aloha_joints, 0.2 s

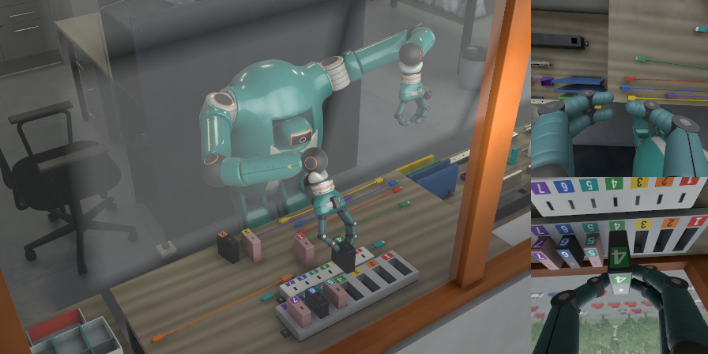R joints 85 51 -47 80 60 -83 -48, 677 -214 167, 53 1 -85, -1 100 1, 22, tips 0 -18 144, 12 20 146, -12 20 146. L joints 112 91 -73 119 -70 94 -35, 400 283 246, 15 0 -99, 0 -100 0, 14, tips 0 16 130, 12 -15 131, -12 -15 131. Torso joints 467. Base. Camera 1668 -1020 1233, -72 42 -55, 53 85 -4
[1.958, 1.588, -1.271, 2.077, -1.227, 1.632, -0.619, 0.11, 0.000, 0.016, 0.130, 0.012, -0.015, 0.131, -0.012, -0.015, 0.131, 1.481, 0.892, -0.829, 1.394, 1.049, -1.448, -0.842, 0.17, 0.000, -0.018, 0.144, 0.012, 0.020, 0.146, -0.012, 0.020, 0.146, 0.467, 0.000, 0.000, 0.000]

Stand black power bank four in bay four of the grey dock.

[1.957, 1.588, -1.271, 2.077, -1.227, 1.632, -0.620, 0.11, 0.000, 0.016, 0.130, 0.012, -0.015, 0.131, -0.012, -0.015, 0.131, 1.480, 0.871, -0.836, 1.347, 1.039, -1.422, -0.865, 0.05, 0.000, 0.010, 0.130, 0.012, -0.003, 0.136, -0.012, -0.005, 0.135, 0.467, 0.000, 0.000, 0.000]
